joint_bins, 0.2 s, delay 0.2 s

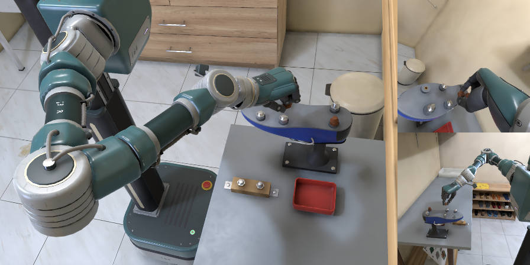R joints 111 63 -121 133 -141 28 -129, 478 -66 248, 34 19 -92, 59 72 37, 5, tips 15 32 124, 16 59 126, 7 45 63, -10 43 56, -22 42 51. Torso joints 723. Base. Camera 546 -635 896, -29 55 -78, 95 28 -16

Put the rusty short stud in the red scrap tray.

99 137 149 126 97 124 140 0 128 128 128 128 128 128 128 128 128 128 128 128 128 128 128 129 128 128 128
